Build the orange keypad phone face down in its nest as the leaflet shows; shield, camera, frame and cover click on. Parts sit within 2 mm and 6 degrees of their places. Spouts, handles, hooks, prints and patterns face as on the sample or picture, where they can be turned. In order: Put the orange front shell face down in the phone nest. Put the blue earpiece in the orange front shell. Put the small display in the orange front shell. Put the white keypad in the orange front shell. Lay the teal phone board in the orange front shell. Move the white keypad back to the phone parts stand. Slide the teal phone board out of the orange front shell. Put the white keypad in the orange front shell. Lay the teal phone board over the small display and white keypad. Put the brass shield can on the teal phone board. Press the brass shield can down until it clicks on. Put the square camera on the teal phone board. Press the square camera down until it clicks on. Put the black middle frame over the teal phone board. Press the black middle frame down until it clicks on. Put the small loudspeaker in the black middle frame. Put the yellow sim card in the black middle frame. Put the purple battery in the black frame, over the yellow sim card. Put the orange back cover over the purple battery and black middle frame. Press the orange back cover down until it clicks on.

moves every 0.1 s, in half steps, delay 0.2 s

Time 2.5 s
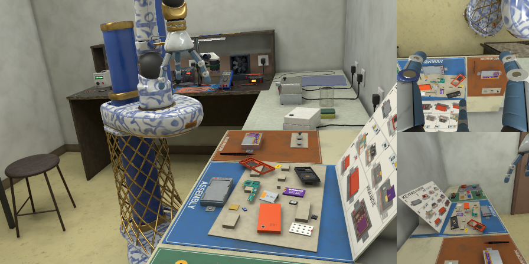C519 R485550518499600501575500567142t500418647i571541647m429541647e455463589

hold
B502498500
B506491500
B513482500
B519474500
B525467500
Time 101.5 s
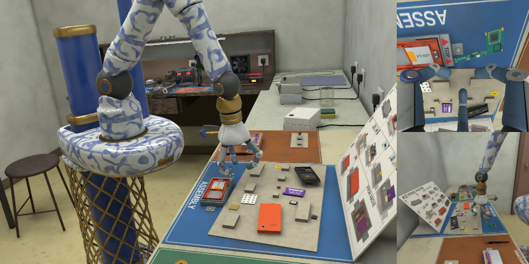C519 R522612471504600503568495573047t500468633i528516633m473516633e481481492

R510512416496456505500e515530458
R509516427496460505500
R505512445497472503500
R504508467497484501500
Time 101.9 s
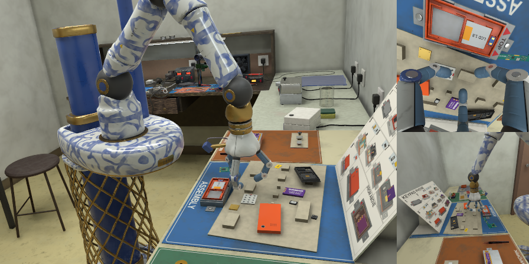C519 R524615453500600502540498592047t500468633i528516633m473516633e483487482

R502504486497492501500
hold
hold
R500504500
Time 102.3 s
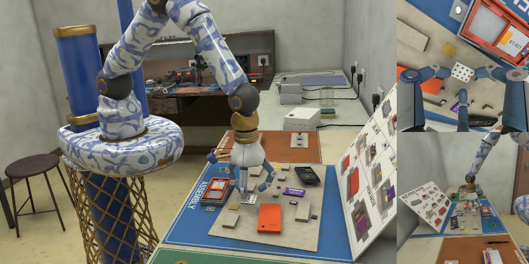C519 R524616448499600501533500594047t500468633i528516633m473516633e484489479

R500508500
R500512500
R499516502
R499516502
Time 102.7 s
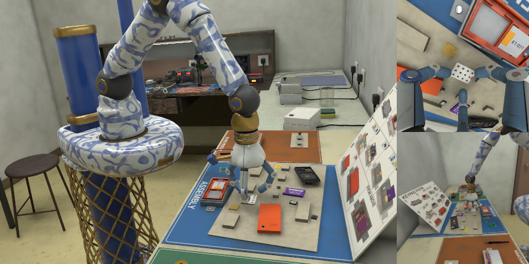C519 R524618448499600501533500594047t500468633i528516633m473516633e485490479

R500512500
R500508500
R500504500
R500502500
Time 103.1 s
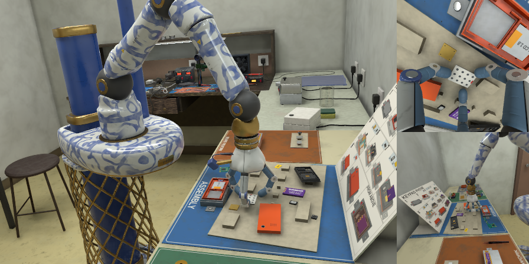C519 R524621448499600501533500594047t500468633i528516633m473516633e486492478

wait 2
Rt500502500i497499500m502498500
Rt500504500i496498500m504497500
Ri496498500
hold
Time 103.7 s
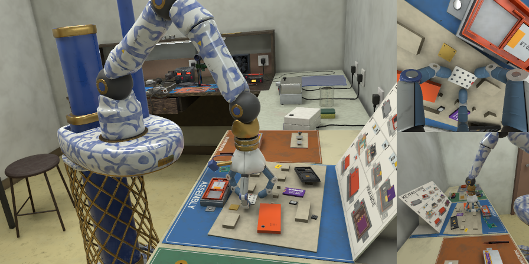C519 R524621448499600501533500594045t500469633i527515633m473515633e486492478

Rt500503499i498499499m502499499
Rt500503498i497498498m503499498
R498498499
R497490501t500502499
R493480501m503499499
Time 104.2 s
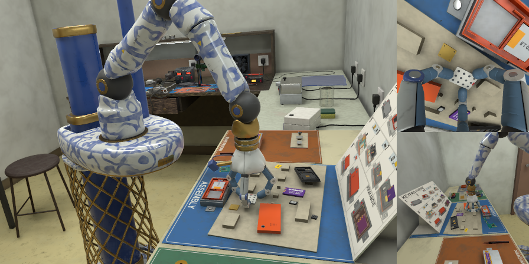C519 R524621448499600501533500594038t500474632i524513632m476513632e486492478

R480464504
R464456507500498500500
R445464510500496500500
R432480513502496501500
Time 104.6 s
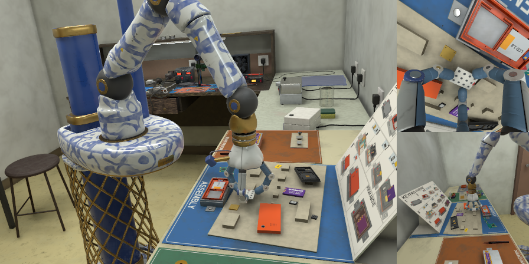C519 R520614449499600500532500595038t500474632i524513632m476513632e481486480

R430496514502496501500
R437506513
R455510508
R472508504500498500500
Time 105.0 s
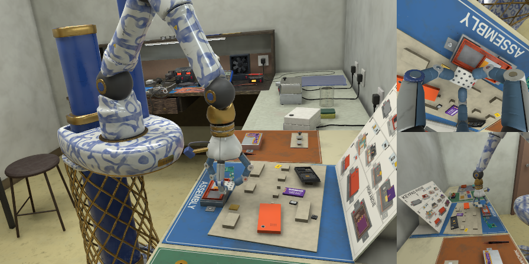C519 R507612452500600501530499595038t500474632i524513632m476513632e472480481

R488506503
R497502501
R500500500501500503500
hold
